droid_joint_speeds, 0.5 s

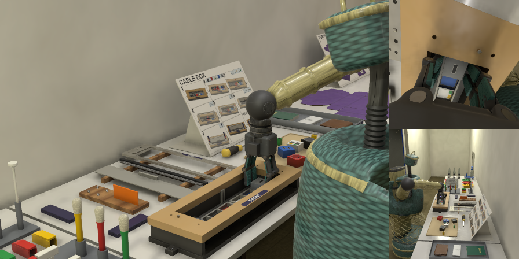R joints 133 43 61 133 114 72 -27, 504 -108 47, 0 -1 -100, -96 -27 0, 56. Torso joints 366. Base. Camera -621 964 698, 77 -57 -30, -60 -80 -2

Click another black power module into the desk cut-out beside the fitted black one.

[0.13, 0.05, 0.07, -0.12, 0.20, 0.17, -0.07, 0.50, 0.000, 0.000, 0.000, 0.000]
